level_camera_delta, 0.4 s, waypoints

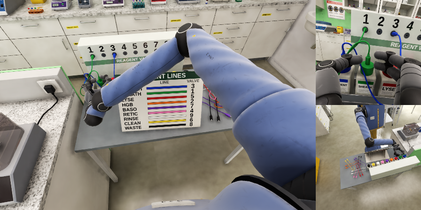R -326 545 643, -15 -1 99, 99 -7 15, 27, tips 0 -25 158, 15 23 159, -15 25 160. Base. Camera 1508, 0 77 64, 100 0 0

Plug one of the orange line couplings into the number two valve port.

R511452489500485479499t500501500i500500500m500499500 B500500500
